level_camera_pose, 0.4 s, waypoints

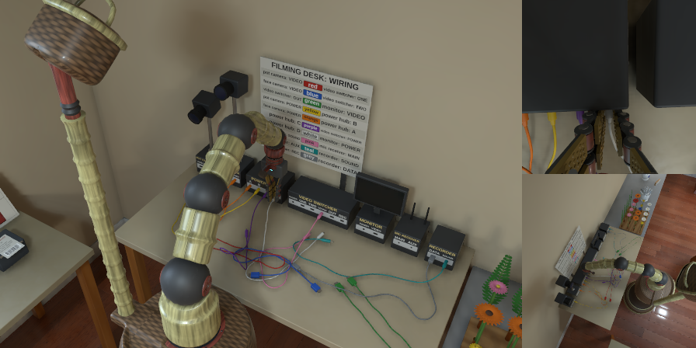R 35 1355 1545, 0 100 0, 85 0 -52, 11. Base. Camera 2271, -1 63 78, 100 1 0
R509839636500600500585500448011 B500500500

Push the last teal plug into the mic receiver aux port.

R509838636500600500585500448024
